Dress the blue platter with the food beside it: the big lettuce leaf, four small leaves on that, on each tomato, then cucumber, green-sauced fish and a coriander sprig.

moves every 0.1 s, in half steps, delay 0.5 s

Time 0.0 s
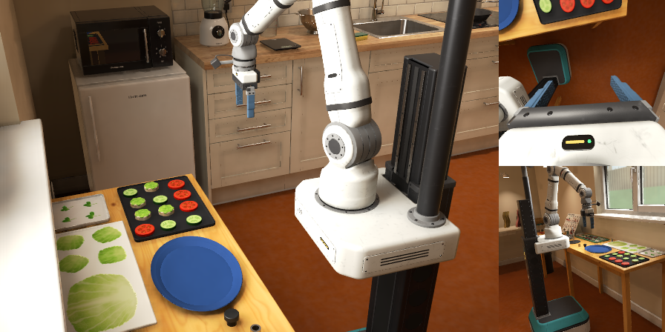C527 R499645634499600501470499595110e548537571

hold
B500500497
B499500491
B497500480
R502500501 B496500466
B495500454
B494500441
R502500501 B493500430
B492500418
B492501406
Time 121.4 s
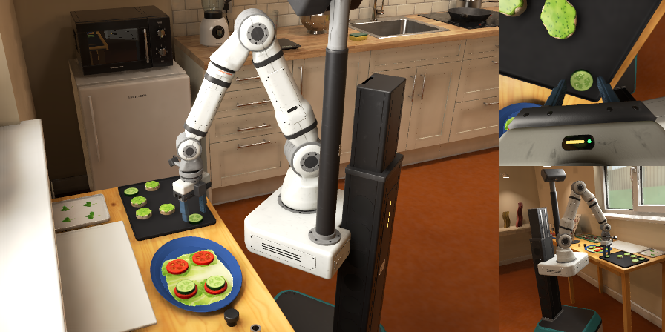C527 R460716590501600500567499575060e505577597

hold
hold
hold
hold
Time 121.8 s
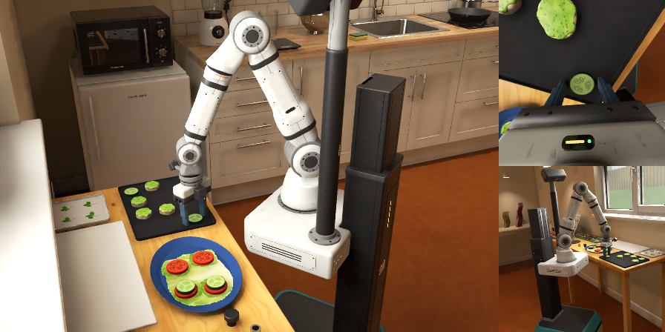C527 R460718590500600500567500575060e504577597

R500500500500500500497
R500490500
R500476500
R500466500
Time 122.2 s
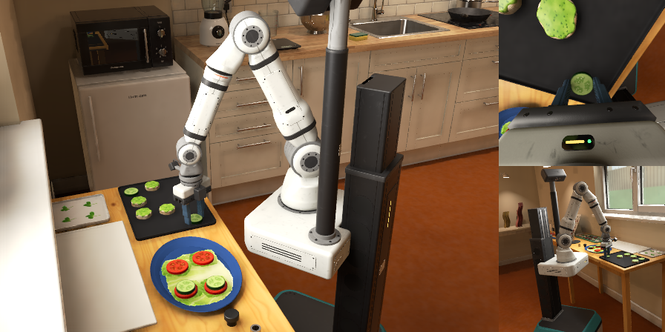C527 R460718590500600500567500575043e504577597

R500466500
R500472500
R500478500
R500486500
hold
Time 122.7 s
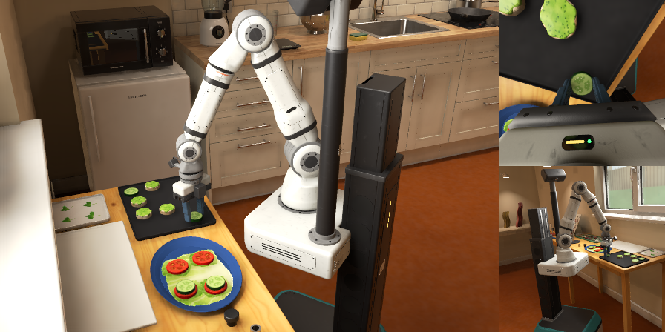C527 R460714590500600500567500575041e508576598

hold
hold
R498490477500496500500
R497480452500490500500
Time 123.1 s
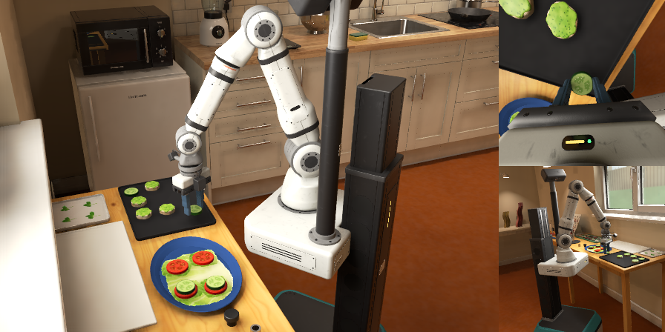C527 R460709590500600500567500575041e513574599

R494474423500488500500
R491476406499488502500
R490482394500488500500
R492490391500488500500
R491496388500488500500
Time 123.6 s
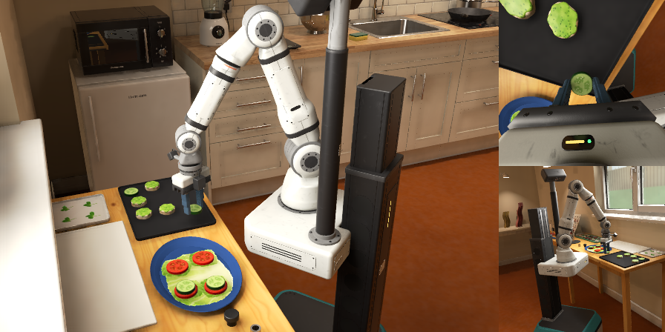C527 R460708587500600500565500576041e514574597

R491500388498488499500
R490500390498488499500
R491504393498488499500
R492516400497488501500
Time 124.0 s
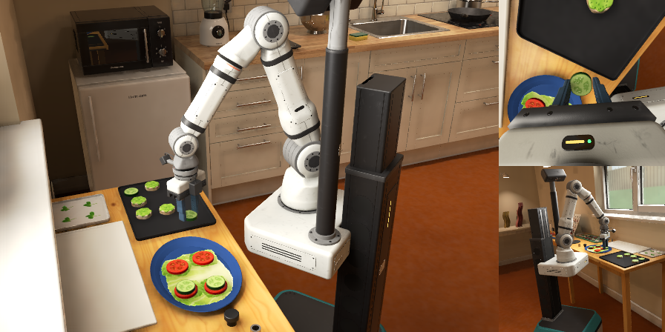C527 R458703568500600501558499581041e514574590

R494530414499488502500
R495544444500490500500
R496548471498492499500
R497538492
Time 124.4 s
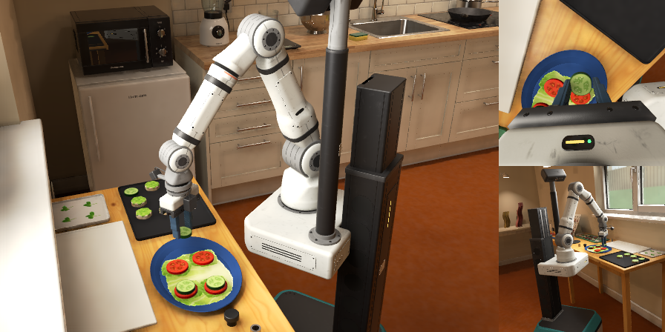C527 R457703545500600501551499586041e510578579

R500522500
R500510500
hold
hold
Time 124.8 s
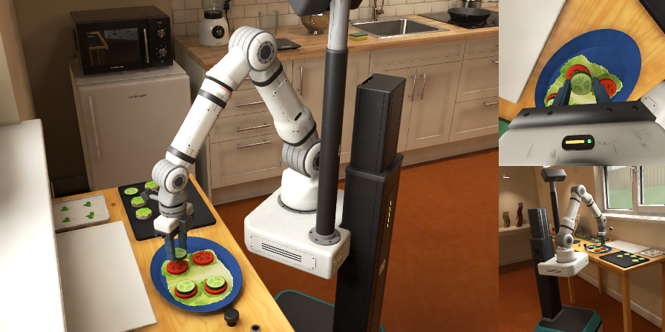C527 R456710530500600501544499590041e504584569

hold
R500498500500500500519
hold
hold
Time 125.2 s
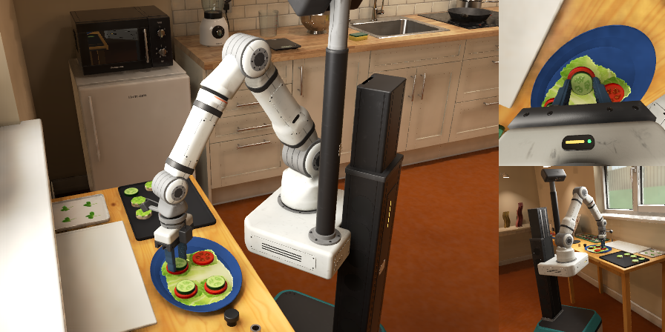C527 R455715529500600500543500590041e503585568

hold
hold
hold
hold
hold
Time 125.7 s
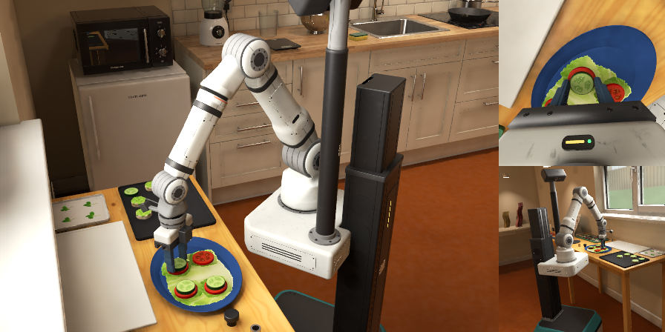C527 R455714529500600500543500590056e503585568

R501478503
R498456508
R484446532
R469452558500496500497
R457468581500494500500
R454486593500492500500
